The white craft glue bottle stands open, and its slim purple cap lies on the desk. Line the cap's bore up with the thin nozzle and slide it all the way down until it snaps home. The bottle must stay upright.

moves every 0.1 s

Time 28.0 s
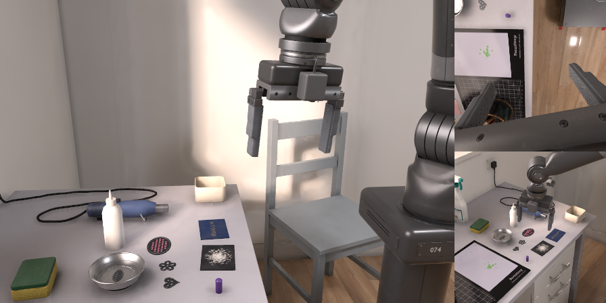C517 R524544392492600504594506534110e604453448

R500500500500500500497
R497507504501496501500
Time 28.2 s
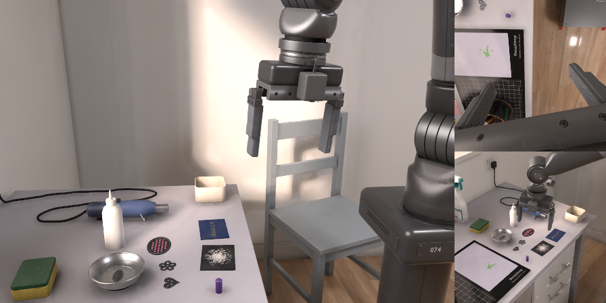C517 R523544393492600504594506535110e604453448

R491518510502491503490
R487526514503486504500
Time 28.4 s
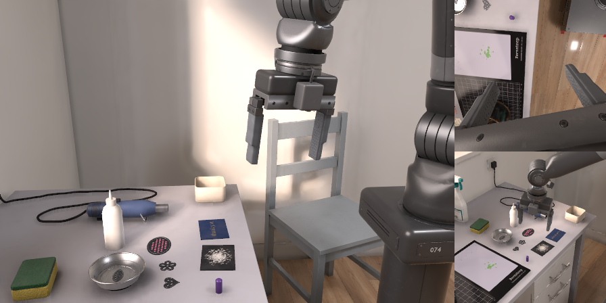C517 R521549395489599505590508542100e603453448

R486528515504483505490
R486528515505482506500
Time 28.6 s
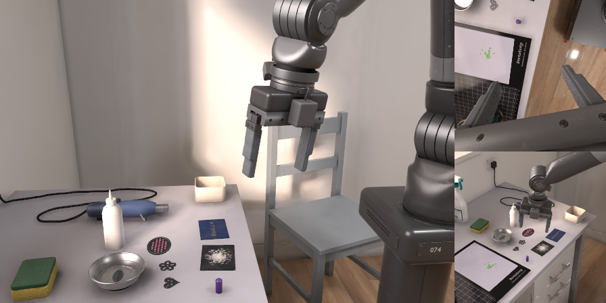C517 R518555398485599506584509554090e601454447

R486526514505483506489
R487525513504483505500
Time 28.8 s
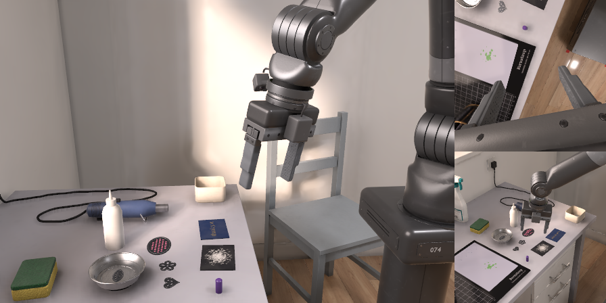C517 R515560401480598508576510564081e600454447

R488525512504482505488
R488525511504482506500
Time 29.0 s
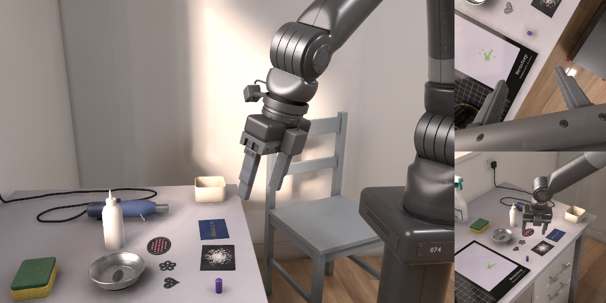C517 R513566403476597508566511574070e598455446

R488524510505482506488
R489524510505482506500
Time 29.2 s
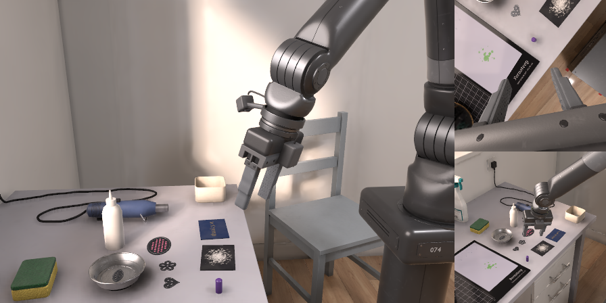C517 R510571405471595507556511582060e596455445

R489524509504483506490
R489524509504483506500
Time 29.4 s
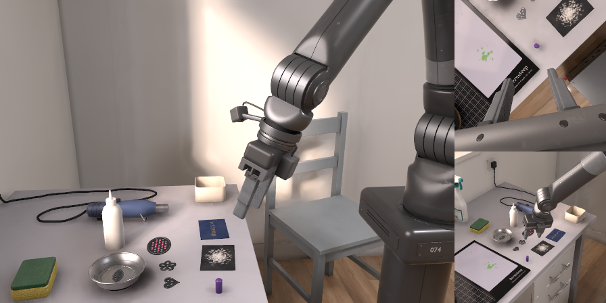C517 R509575407467594506547511587051e594456444

R489525509504482505492
R489526508504482505500
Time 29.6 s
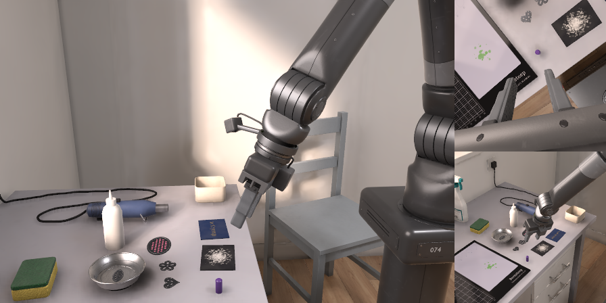C517 R506580409463593505535509593044e592457443

R489526507504482506497
R490528506505482506500
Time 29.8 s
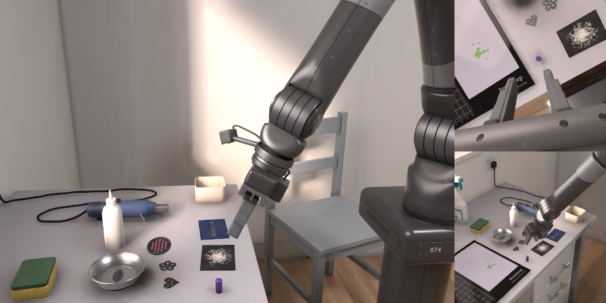C517 R503587410458591502519507598041e588458441

R489529506505483506500
R489529505504484505500
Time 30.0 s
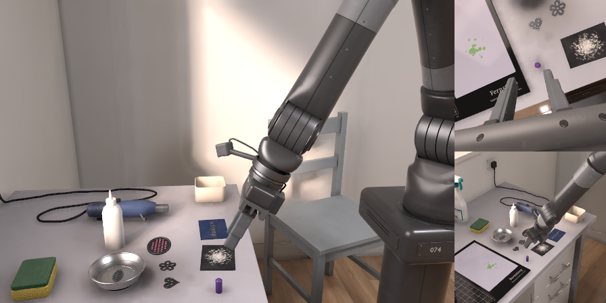C517 R501594412454589499507504600041e585461436

R491529504503485504500
R493528503503487504500
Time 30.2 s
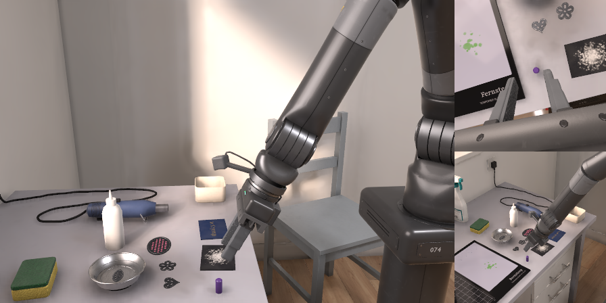C517 R499600413452588496496502600041e583464429

R494526501502491503500
R493521500502495502500
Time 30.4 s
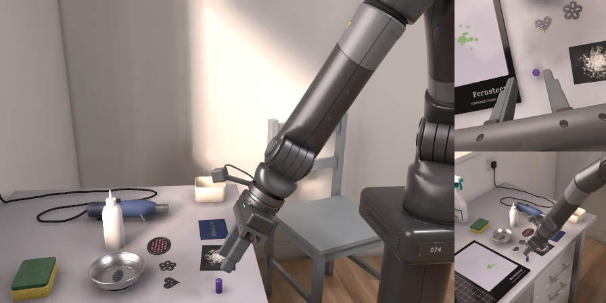C517 R498605413451587495490501600041e584470415

R494512502501498501500
R498504500
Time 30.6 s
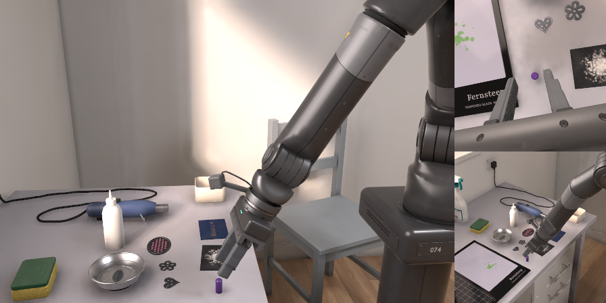C517 R497607413451587494489500599041e583473409

hold
hold
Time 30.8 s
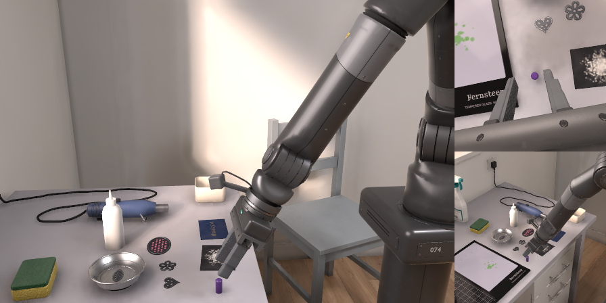C517 R497607413450587494489500599041e583474409

R497507502
R494515503500500500490
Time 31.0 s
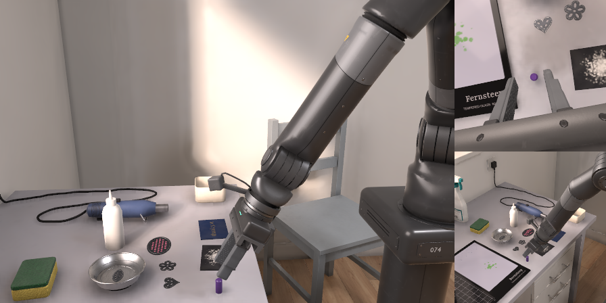C517 R496609413450587494489500599041e583475408

R495521503
R497520502500500501487
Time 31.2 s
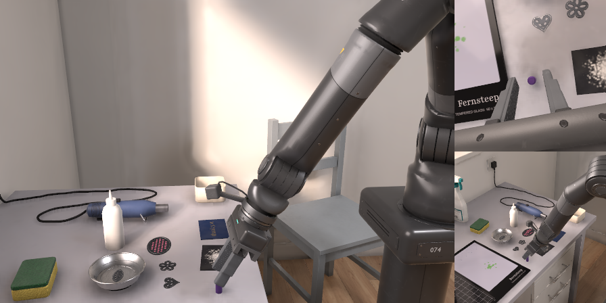C517 R495614414450587494489500599034e581479403

R499517501
R500513500
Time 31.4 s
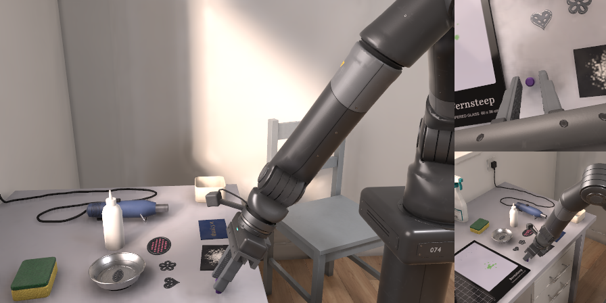C517 R495617414450586494489500599028e580484398

hold
R500502500
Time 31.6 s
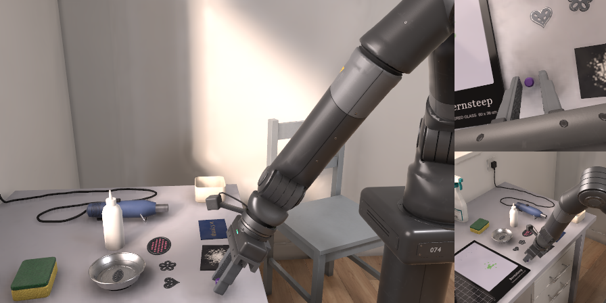C517 R495618414450586494489500599028e580485396

hold
R500500500500500499473
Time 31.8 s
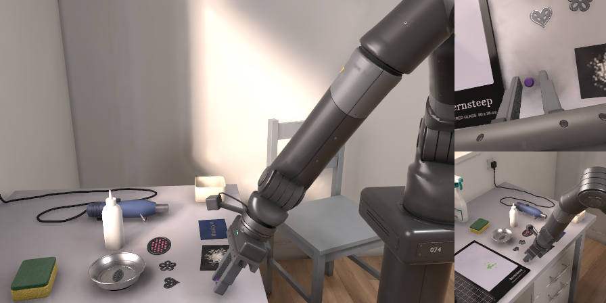C517 R495618414450586494489500599028e580486396

hold
hold
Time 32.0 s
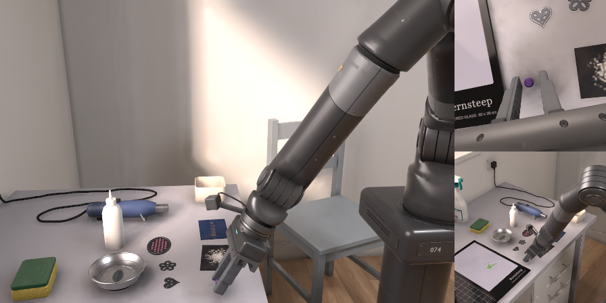C517 R495618414450587494489500599028e579485397

hold
hold
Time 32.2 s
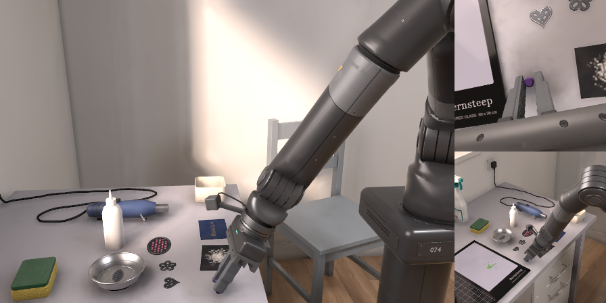C517 R495618414450587494489500599013e579485397

hold
hold
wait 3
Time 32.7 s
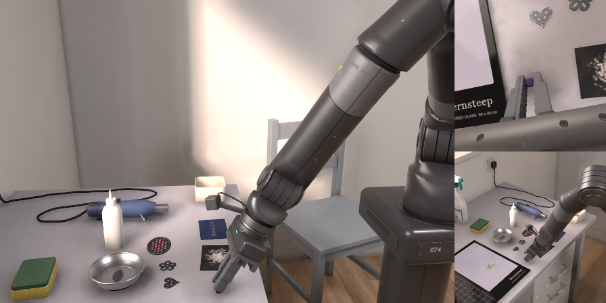C517 R495618414450587494489500599013e579485397

R497490502
R494479505
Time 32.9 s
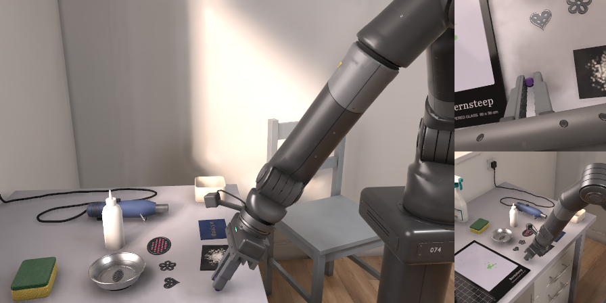C517 R494615414450587494489500599013e579484399

R489469511
R485466515
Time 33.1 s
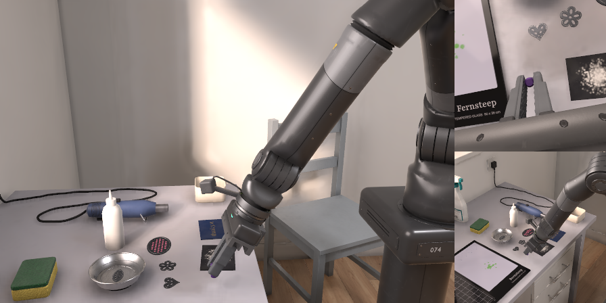C517 R492609417450587495489500599013e579478406

R484469516
R486476515e494481544
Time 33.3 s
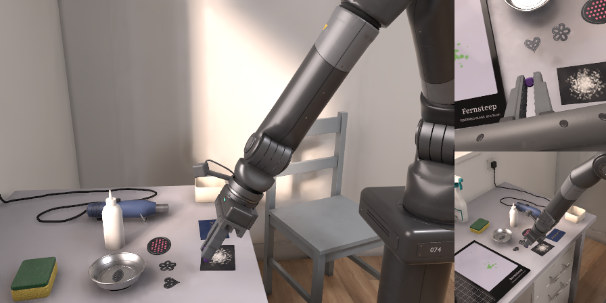C517 R489603420450587494489500599013e577471419

R487481513
R486482512
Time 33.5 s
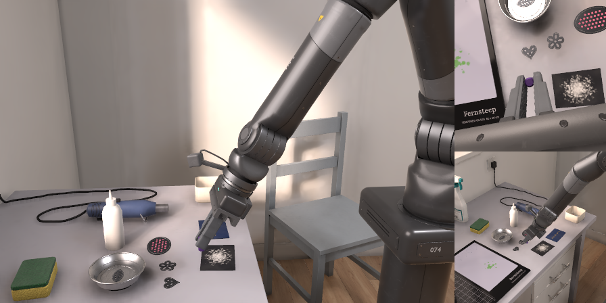C517 R487600422450587494489500599013e576469426

R481478518500500500500
R476473524
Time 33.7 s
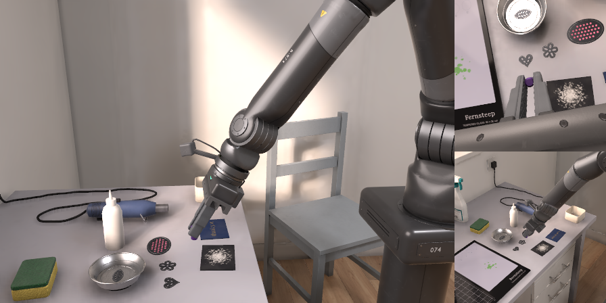C517 R482594427450587494489500599012e577468424

R469470530
R466472531
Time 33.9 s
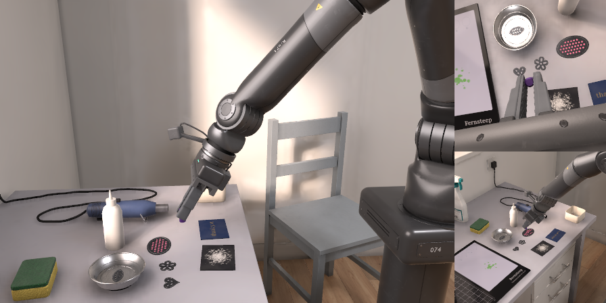C517 R475588433451587494489500599012e578469423

R464475532
R462477532
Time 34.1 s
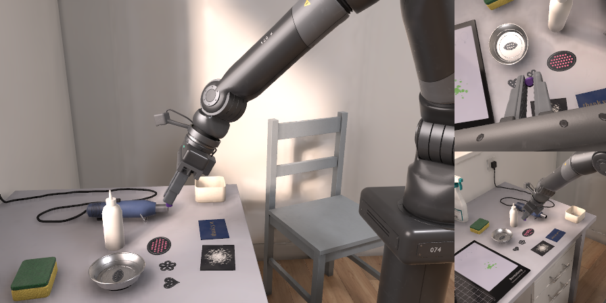C517 R467583440451587494489500599012e575470423

R460481530
R458484529
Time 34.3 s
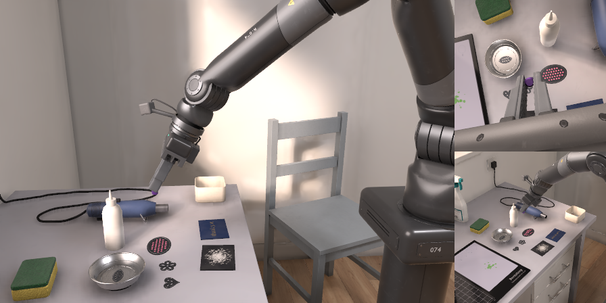C517 R459579446451587494489500599012e570473423

R457489527
R459494523
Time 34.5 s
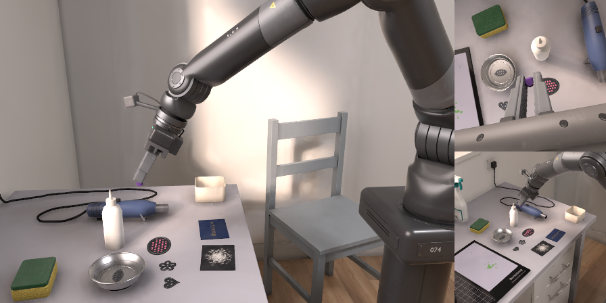C517 R450577451451587494489500599012e564477424

R465499517
R472501511
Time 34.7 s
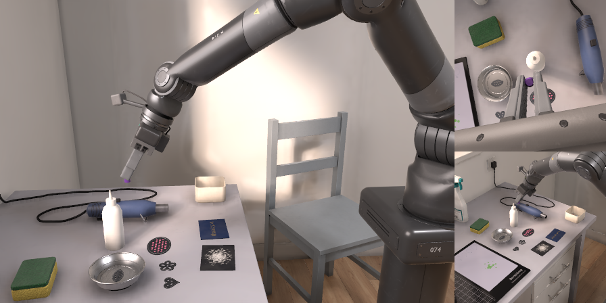C517 R443577454451587494489500599012e558481425

R483502506
hold
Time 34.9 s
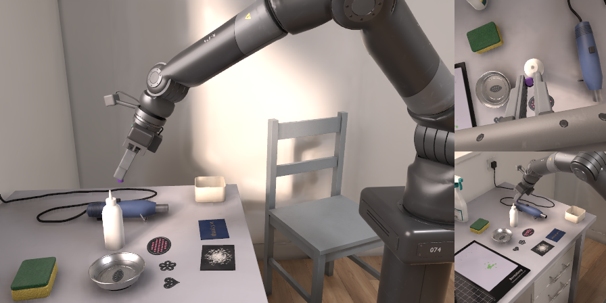C517 R440578455451587494489500599012e554484426

hold
R500499500
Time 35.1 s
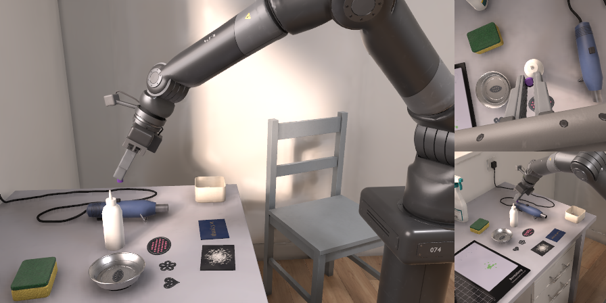C517 R440578455450587494489500599012e554484426

hold
R497500500
R493502499
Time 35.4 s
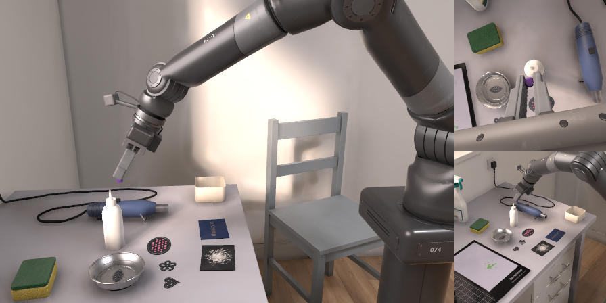C517 R439578455450587494489500599012e554484426

R489503499
R488504500
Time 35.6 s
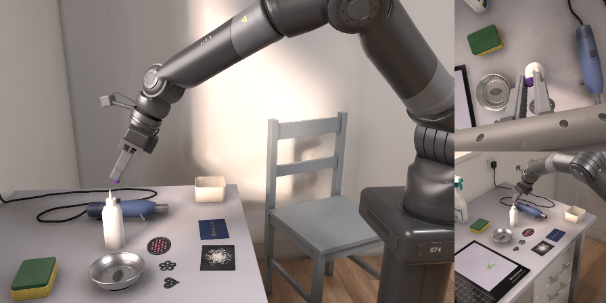C517 R437578455450587494489500599012e552486426

R490505500
R492506499
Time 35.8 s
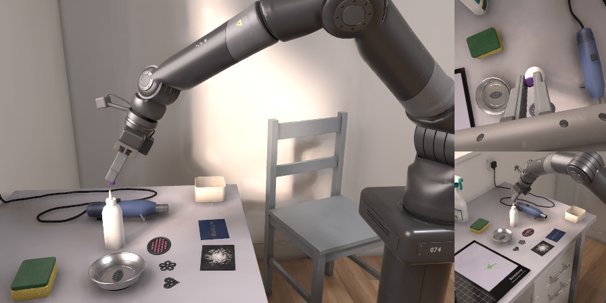C517 R435579455450587494489500599012e550488426

R496508499
R498507500
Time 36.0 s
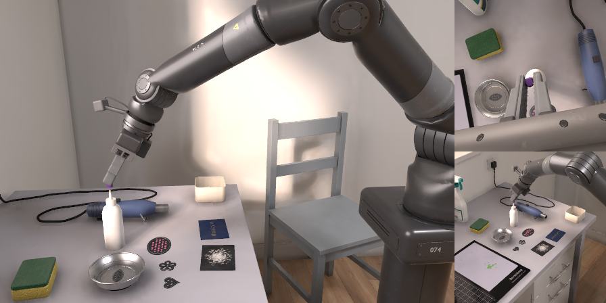C517 R434581455451587494489500599012e549489426

R500507500e498501503
R500509500e498501503
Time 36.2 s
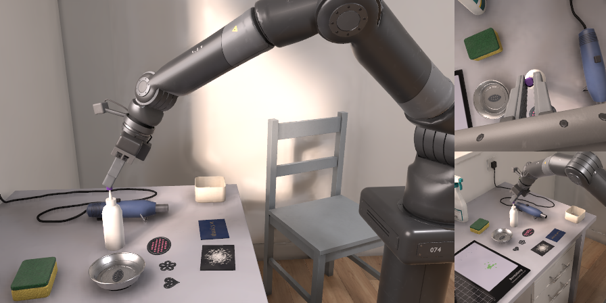C517 R434583455450587494489500599012e549490426

R500509501e497502502
R500510500e497503501
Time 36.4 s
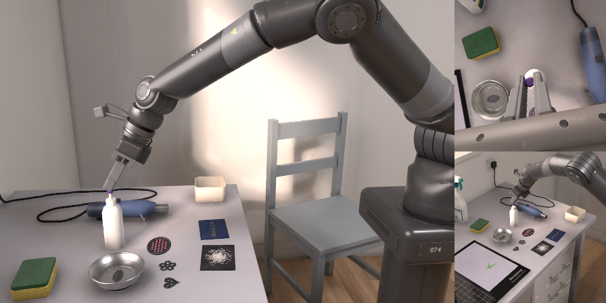C517 R434585455450587494489500599012e548490427

R501509500
R501510500
